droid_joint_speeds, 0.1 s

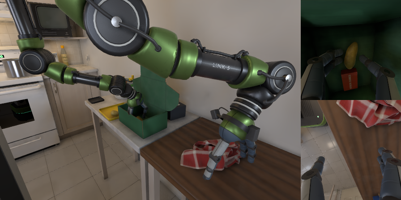R joints 18 38 40 -12 -116 -19, 569 -399 125, 0 0 -100, 100 0 0, 126, tips 0 -75 146, 12 74 147, -12 74 147. L joints -18 -2 78 -34 -33 -137, 514 130 25, 16 5 -99, 98 7 16, 40, tips 0 30 146, 12 -27 147, -12 -28 147. Torso joints 813. Base. Camera 250 -603 436, 39 85 -36, 91 -42 -2

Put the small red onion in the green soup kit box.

[0.00, 0.00, 0.00, 0.00, 0.00, 0.00, 0.00, 0.000, 0.000, 0.000, 0.000, 0.000, 0.000, 0.000, 0.000, 0.000, -0.01, -0.06, 0.20, 0.11, -0.12, -0.13, 0.67, 0.000, 0.000, 0.000, 0.000, 0.000, 0.000, 0.000, 0.000, 0.000, 0.000, 0.000, 0.000, 0.00]
